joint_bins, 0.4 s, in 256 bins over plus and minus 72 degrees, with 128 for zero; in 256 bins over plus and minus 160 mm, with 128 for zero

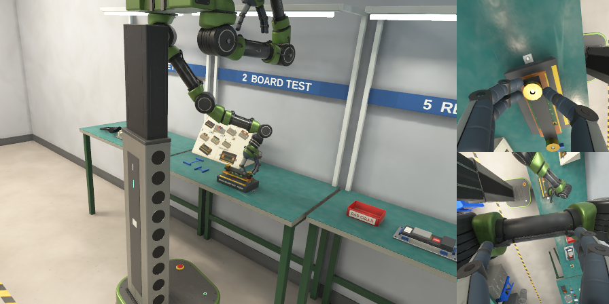R joints -2 78 130 -1 113 1, 266 -214 1619, 0 0 -100, 100 0 0, 126, tips 0 -75 146, 12 74 147, -12 74 147. L joints -38 29 45 18 -109 28, 437 -94 900, 1 0 -100, -98 19 -1, 31, tips 0 25 145, 12 -23 146, -12 -24 147. Torso joints 823. Base. Camera -719 -1320 1572, 60 73 -32, 79 -61 6

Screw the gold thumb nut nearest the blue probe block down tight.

128 128 128 128 128 128 255 128 128 128 128 128 128 128 128 128 134 111 155 155 162 198 59 128 126 128 128 130 128 128 130 128 128 128 128 128
